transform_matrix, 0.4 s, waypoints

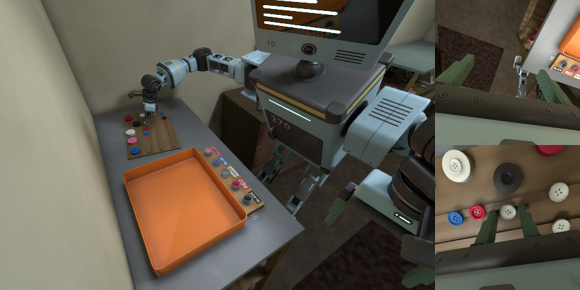R 478 -596 25, 26 -9 -96, -30 -95 1, 37. L 461 363 299, 0 1 -100, 0 -100 -1, 110. Base. Camera 748 319 628, -48 -59 -65, -78 62 3
right matrix: 0.917 -0.304 0.259 0.478 -0.290 -0.953 -0.089 -0.596 0.274 0.006 -0.962 0.025; gripper: 0.037
left matrix: 1.000 0.000 0.001 0.461 0.000 -1.000 0.006 0.363 0.001 -0.006 -1.000 0.299; gripper: 0.110
base: 0.000 0.000 0.000

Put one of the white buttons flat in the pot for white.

right matrix: 0.916 -0.304 0.260 0.478 -0.290 -0.953 -0.089 -0.596 0.275 0.006 -0.961 0.026; gripper: 0.022
left matrix: 1.000 0.000 0.000 0.461 0.000 -1.000 0.000 0.362 0.000 0.000 -1.000 0.300
